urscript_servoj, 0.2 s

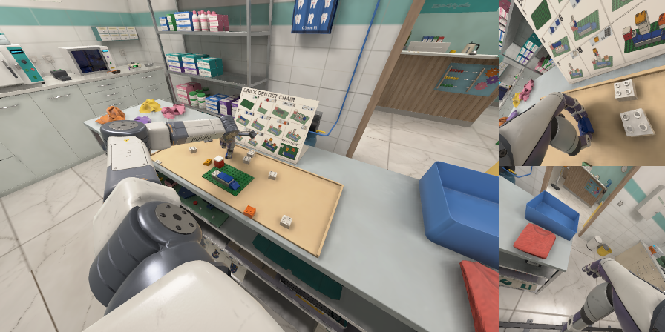R joints -50 79 98 115 94 -100 15, 351 -486 308, 0 0 -100, 100 0 0, 96, tips 15 -12 123, 21 106 124, 4 106 125, -13 107 122, -28 104 102. L joints 40 89 -51 89 52 -65 62, 460 676 29, -12 9 -99, -61 -80 0, 28, tips 15 -26 124, 24 -69 125, 6 -69 125, -10 -40 65, -21 -39 59. Torso joints 655. Base. Head 52 39. Camera 103 67 517, 48 61 -63, 78 -62 0
servoj([-0.8738, 1.3851, 1.7154, 2.0109, 1.6472, -1.7502, 0.2607]) # right
rq_move(0) # right
set_thumb([0.015, -0.012, 0.123]) # right
set_index([0.021, 0.106, 0.124]) # right
set_middle([0.004, 0.106, 0.125]) # right
set_ring([-0.013, 0.107, 0.122]) # right
set_little([-0.028, 0.104, 0.102]) # right
servoj([0.7005, 1.5519, -0.8958, 1.5569, 0.9048, -1.1391, 1.0800]) # left
rq_move(181) # left
set_thumb([0.015, -0.026, 0.124]) # left
set_index([0.024, -0.069, 0.125]) # left
set_middle([0.006, -0.069, 0.125]) # left
set_ring([-0.010, -0.040, 0.065]) # left
set_little([-0.021, -0.039, 0.059]) # left
set_torso([0.655])
set_base([0.000, 0.000, 0.0000])
set_head([0.9013, 0.6818])

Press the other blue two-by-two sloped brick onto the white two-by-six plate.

servoj([0.7028, 1.5535, -0.8932, 1.5586, 0.9069, -1.1431, 1.0770]) # left
rq_move(223) # left
set_thumb([0.017, -0.044, 0.119]) # left
set_index([0.023, -0.060, 0.123]) # left
set_middle([0.006, -0.061, 0.123]) # left
set_ring([-0.010, -0.040, 0.062]) # left
set_little([-0.020, -0.039, 0.056]) # left
set_base([0.000, 0.000, 0.0002])
